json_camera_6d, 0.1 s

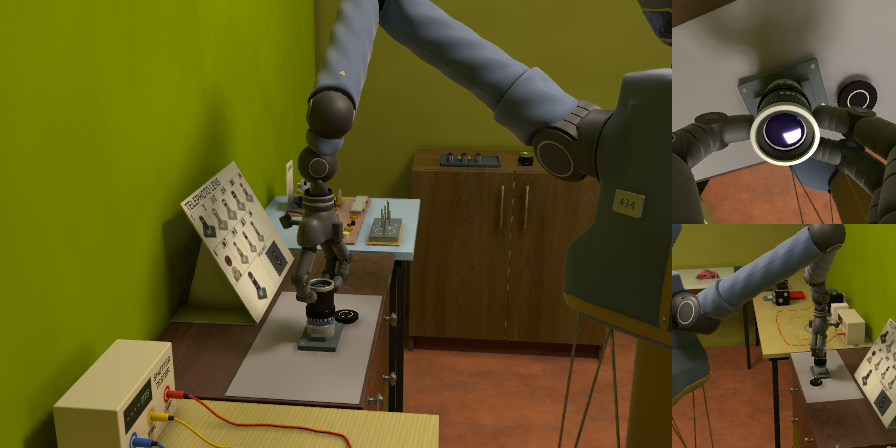R -31 138 1522, 1 96 29, 51 -25 82, 45, tips 0 -35 162, 15 33 161, -15 32 160. Base. Camera 670, -1 -96 -29
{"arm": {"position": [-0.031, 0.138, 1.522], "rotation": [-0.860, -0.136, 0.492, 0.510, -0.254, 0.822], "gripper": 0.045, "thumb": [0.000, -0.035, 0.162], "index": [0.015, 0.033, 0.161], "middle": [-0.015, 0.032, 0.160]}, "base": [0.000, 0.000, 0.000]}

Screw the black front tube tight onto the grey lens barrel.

{"arm": {"position": [-0.031, 0.138, 1.523], "rotation": [-0.572, -0.235, 0.786, 0.820, -0.178, 0.544], "gripper": 0.030, "thumb": [0.000, -0.023, 0.155], "index": [0.015, 0.022, 0.157], "middle": [-0.015, 0.022, 0.156]}, "base": [0.000, 0.000, 0.000]}
